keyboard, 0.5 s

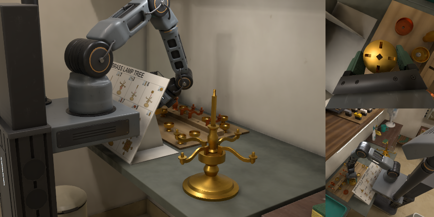R -38 456 1592, -66 71 25, 35 0 94, 74. Base. Camera 533, 0 28 96, 100 -1 0

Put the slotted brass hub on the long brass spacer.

> d45 r101 s76 e8 x10
